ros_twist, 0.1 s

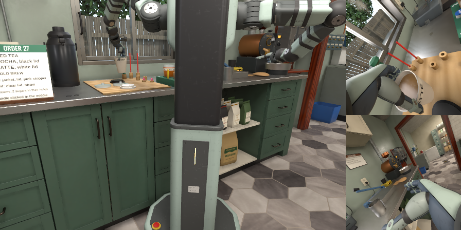R 416 -377 1092, 76 63 -18, 64 -77 0, 81, tips 13 -16 101, 18 94 102, 3 95 103, -11 95 99. L 491 531 1075, 1 1 -100, -100 0 -1, 76, tips 13 7 104, 18 -81 105, 3 -83 105, -10 -80 102. Base. Camera -902 2 1131, 95 12 -30, 12 -99 1

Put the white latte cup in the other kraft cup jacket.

right_twist: {linear: {x: 0.000, y: 0.000, z: 0.000}, angular: {x: 0.00, y: 0.00, z: 0.00}}
right_gripper: {position: 0.080}
right_thumb: {thumb_x: 0.000, thumb_y: 0.000, thumb_z: 0.000}
right_index: {index_x: 0.000, index_y: 0.000, index_z: 0.000}
right_middle: {middle_x: 0.000, middle_y: 0.000, middle_z: 0.000}
right_ring: {ring_x: 0.000, ring_y: 0.000, ring_z: 0.000}
left_twist: {linear: {x: -0.065, y: -0.166, z: 0.043}, angular: {x: -0.05, y: 0.01, z: -0.51}}
left_gripper: {position: 0.061}
left_thumb: {thumb_x: 0.000, thumb_y: 0.000, thumb_z: 0.000}
left_index: {index_x: 0.000, index_y: 0.000, index_z: 0.000}
left_middle: {middle_x: 0.000, middle_y: 0.000, middle_z: 0.000}
left_ring: {ring_x: 0.000, ring_y: 0.000, ring_z: 0.000}
cmd_vel: {linear: {x: 0.000, y: 0.000}, angular: {z: 0.00}}
